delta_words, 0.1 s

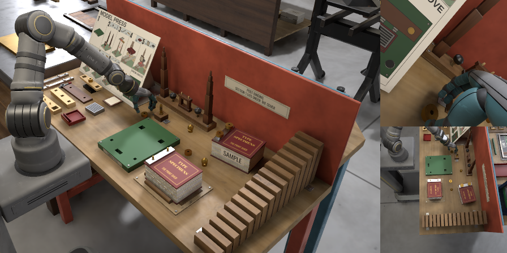R -158 850 1242, 1 100 1, 88 -2 48, 38, tips 13 14 104, 18 65 105, 3 65 105. Base. Camera 1765, 2 60 80, 100 -3 0

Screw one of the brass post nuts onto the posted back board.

R down 2 close 1t500501500i500500500m500499500 B500500500
